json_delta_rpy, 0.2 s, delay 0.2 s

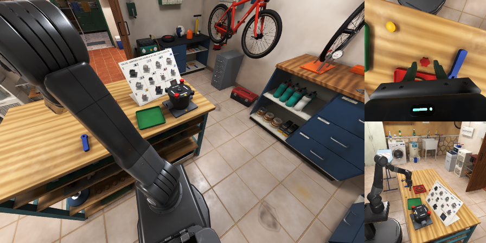R 450 227 62, 0 0 -100, -46 89 0, 44. Base. Camera -95 -27 586, 63 -24 -74, -36 -93 0

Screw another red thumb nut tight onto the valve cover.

{"arm": {"position": {"x": 4.2, "y": 1.1, "z": -17.4}, "rotation": {"roll": 0.0, "pitch": 0.0, "yaw": -1.2}}}
